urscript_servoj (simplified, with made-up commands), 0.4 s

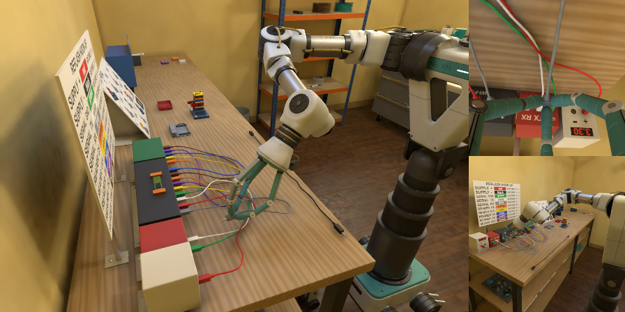R joints 97 27 -111 116 42 -68 34, 666 30 96, 63 12 -77, 22 92 33, 7, tips 0 -11 199, 10 6 198, -6 3 198. Torso joints 316. Base. Camera 836 505 567, -28 -80 -53, -94 33 0
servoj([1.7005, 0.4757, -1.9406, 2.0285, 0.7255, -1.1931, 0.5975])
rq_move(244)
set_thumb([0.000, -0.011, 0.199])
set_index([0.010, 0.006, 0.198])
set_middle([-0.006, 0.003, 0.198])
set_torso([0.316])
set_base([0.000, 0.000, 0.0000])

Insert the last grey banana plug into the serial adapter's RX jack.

servoj([1.6141, 0.3980, -1.9726, 1.7956, 0.6169, -1.1794, 0.6970])
rq_move(255)
set_thumb([0.000, -0.006, 0.198])
set_index([0.005, -0.001, 0.196])
set_middle([-0.009, 0.005, 0.199])
set_torso([0.315])
set_base([0.000, 0.000, 0.0001])
